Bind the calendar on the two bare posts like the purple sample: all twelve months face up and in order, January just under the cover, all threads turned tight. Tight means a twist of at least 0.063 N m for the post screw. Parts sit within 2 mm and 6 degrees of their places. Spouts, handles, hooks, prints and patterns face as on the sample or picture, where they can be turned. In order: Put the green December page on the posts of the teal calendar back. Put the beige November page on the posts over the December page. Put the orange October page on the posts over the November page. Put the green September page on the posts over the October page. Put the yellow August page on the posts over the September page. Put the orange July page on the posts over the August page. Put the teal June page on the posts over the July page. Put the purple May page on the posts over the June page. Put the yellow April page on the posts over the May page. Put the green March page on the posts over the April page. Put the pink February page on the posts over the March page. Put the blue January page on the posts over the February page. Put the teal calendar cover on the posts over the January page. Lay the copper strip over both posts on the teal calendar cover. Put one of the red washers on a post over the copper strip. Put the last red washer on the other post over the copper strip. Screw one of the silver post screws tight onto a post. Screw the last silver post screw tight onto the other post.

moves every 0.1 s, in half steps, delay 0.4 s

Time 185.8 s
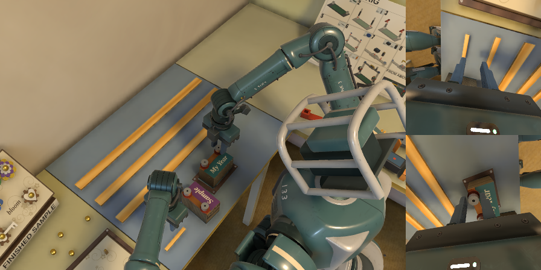C553 R518746424500600500575500433029e580652442 L482748360501600500420501561032e476688285

R500500500502380499500
R500500500500380497500
R500500500500378497500
R500500500500380500500
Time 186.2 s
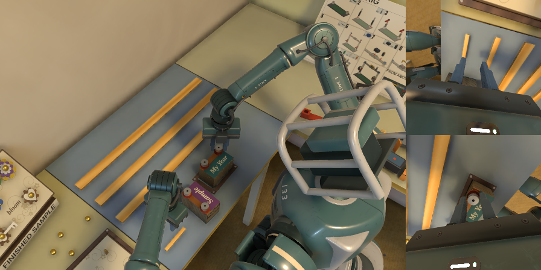C553 R518746424500600500599500513029e580658452 L482748360501600500420501561032e477688285

R500500500500380500500
R500500500500380500500e497528520
R499500498502380499500
R500500500502382499500
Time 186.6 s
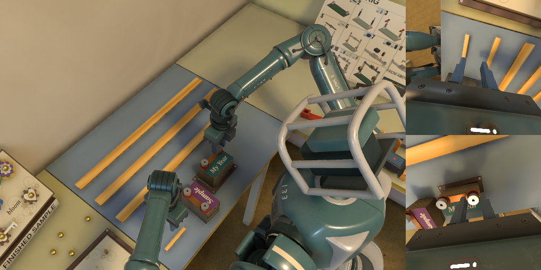C553 R518746424500600500551500586029e579667460 L482748360501600500420501561032e477688285

R500500500499380498500
R500500500499378498500e496528515
R500502500502380499500
R500500500502380499500
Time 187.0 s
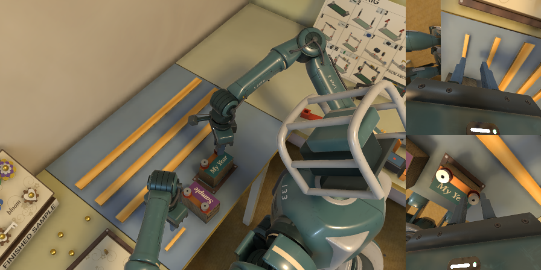C553 R518746424500600500465500594029e578674465 L482748360501600500420501561032e477688285

R499500498500382500500
R499500498500380500500e497524510
R500500500502378499500
R500500500502380499500e496518505
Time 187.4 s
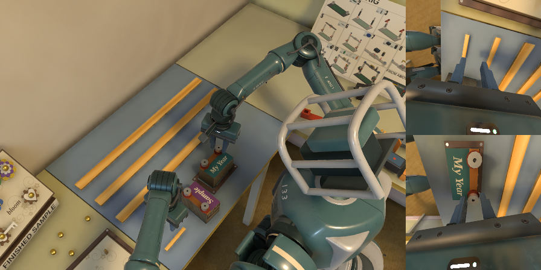C553 R518746424500600500405500531029e577680469 L482748360501600500420501561032e476687285

R500502500502380499500
R499500498500380500500
R500500500500380497500
R500500500502378499500e495516504
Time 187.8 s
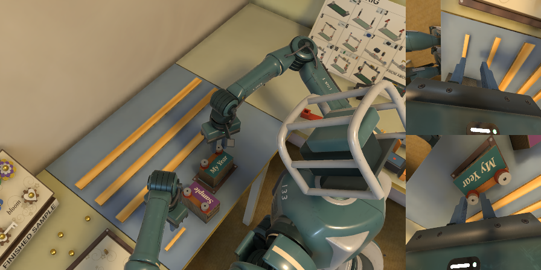C553 R518746425500600500416500446029e577686471 L482748360501600500420501561032e476688285

R499500498502386499500
R500500500500428500500
hold
hold
